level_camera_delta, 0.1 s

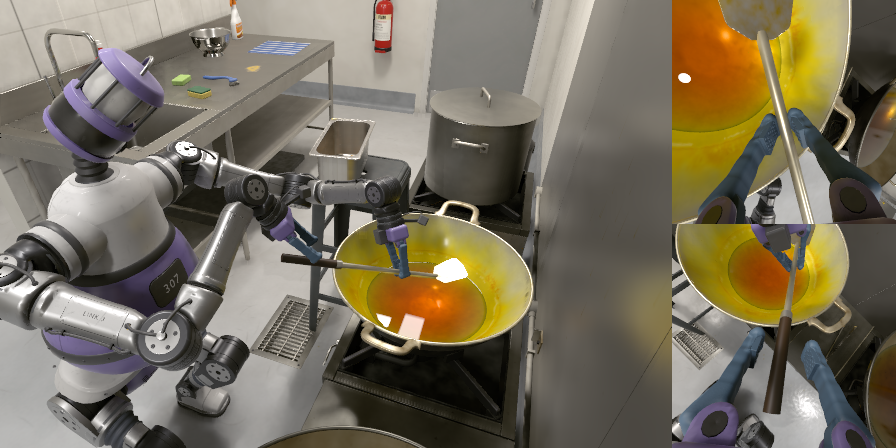R -65 641 819, 60 79 12, 19 0 -98, 48. L 156 756 864, 23 88 -41, 32 -47 -82, 12. Camera 1172, -1 57 82, 100 1 0

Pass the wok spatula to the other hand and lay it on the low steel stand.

R516523503500500500500 L500500500500500500488
